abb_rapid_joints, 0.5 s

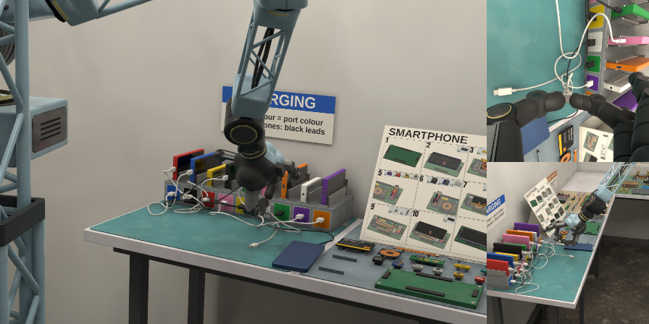R joints 86 64 45 120 -162 22 114, 596 -439 97, 63 -16 -76, 69 -33 64, 5, tips 0 -16 158, 30 96 176, 0 12 161, -30 94 176. Torso joints 645. Camera -939 -542 495, 97 10 -20, 12 -99 5
MoveAbsJ [85.8,63.7,45.4,119.8,-162.2,21.7,113.9], vmax, fine, tool0;
g_MoveTo 4.6;
Set_thumb [0.0,-15.7,158.5];
Set_index [30.3,95.7,176.2];
Set_middle [0.0,12.1,160.6];
Set_ring [-30.3,94.3,176.1];
Set_torso [644.7];

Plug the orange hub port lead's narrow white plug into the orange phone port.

MoveAbsJ [96.4,78.0,54.5,107.0,-165.6,-6.3,82.9], vmax, fine, tool0;
g_MoveTo 0.0;
Set_thumb [0.0,-2.7,150.2];
Set_index [30.3,95.3,176.4];
Set_middle [0.0,-8.7,147.4];
